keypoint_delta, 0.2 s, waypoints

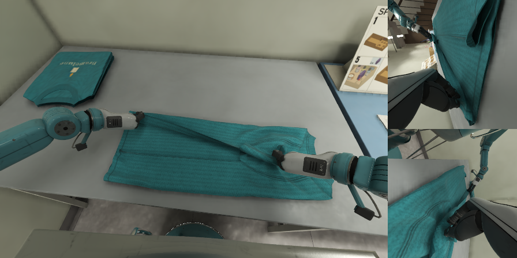R 260 442 194, 7 81 58, -99 -1 13, 0, tips 14 37 125, 21 51 126, 2 51 127. L -208 459 362, 9 64 76, -99 0 12, 0, tips 12 -37 125, 21 -49 125, 2 -49 126. Base. Head 3 56. Camera 494, 0 83 56, 100 0 0

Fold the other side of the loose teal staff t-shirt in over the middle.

R501499500510501497489501500t501494498i500514501m501514499 L500499501491502499509502497t503507499i500486500m501484499 B500500500 E501500
